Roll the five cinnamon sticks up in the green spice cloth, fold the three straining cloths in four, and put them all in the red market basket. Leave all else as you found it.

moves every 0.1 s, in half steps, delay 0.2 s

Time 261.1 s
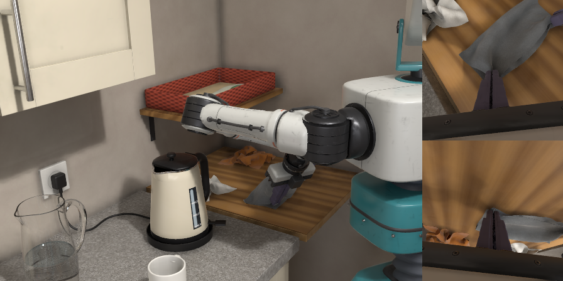C518 R568657629445581521464500407002e662629574 L544657587477584549591500542002e495571530

R511500495 L509502492
R503500498500500500524 L503500498500500500524
R499494498 L502494499
R501486497500500500506 L500484500500500500508
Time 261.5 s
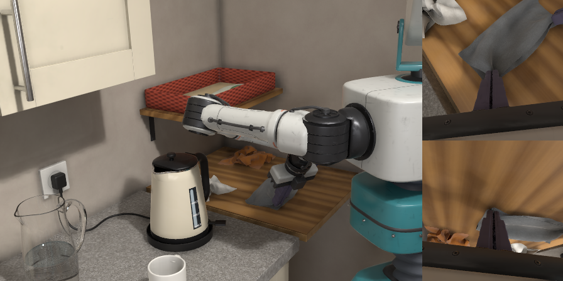C518 R570657628445581521464500407010e664630573 L545657585477584549591500542008e495571530

R502474496501502502500 L497470507499496498500
R505466494502502506500 L493462512496492498500e499472498
R506462491503502508500 L491460518496490498500e500468500
R507468488502502506500 L490464521496490498500e504472502
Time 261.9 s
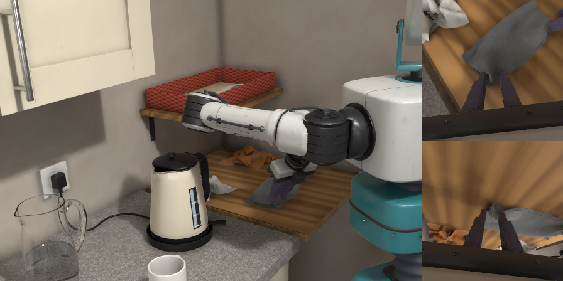C518 R570652628444580522463500407027e664630574 L545653586477585548590500544027e495569530

R503480486502502506500 L489476530496488498500
R495490482503502508500 L489490537495486496500
R491496480504502509500 L488496542495484496500
R490498475503502508500 L487496545496484498500
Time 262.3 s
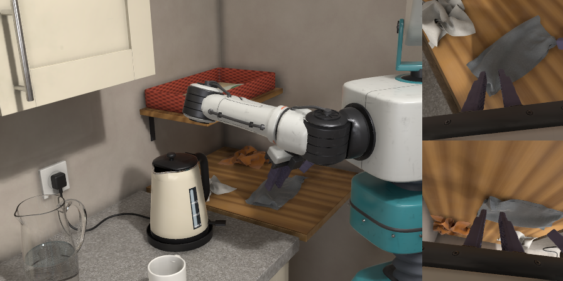C518 R571647625441577524462500407027e667631573 L543646591475586544586500550027e496564531

R490496475503502508500 L488496547496484498500
R488496475504502509500 L488498547495486496500
R486498476504502509500 L489498544495486496500
R486498476503502508500 L491498543498484497500
